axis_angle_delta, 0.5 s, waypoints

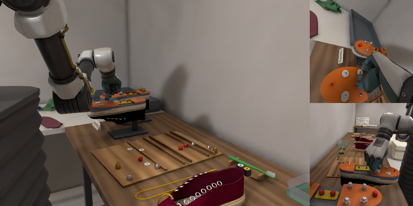R 604 -278 160, 0 0 -100, 99 -14 0, 7, tips 17 29 107, 18 58 108, 7 44 64, -10 42 57, -22 41 53. Base. Camera -530 -368 418, 97 -10 -24, -10 -99 -1

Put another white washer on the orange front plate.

position: 0.0 0.0 -0.3; gripper: 0.0; thumb: 0.0 0.1 -0.2; index: 0.0 -0.4 -0.2; middle: 0.0 0.0 0.0; ring: 0.0 0.0 0.0; little: 0.0 0.0 0.0
base: 0.0 0.0 0.0
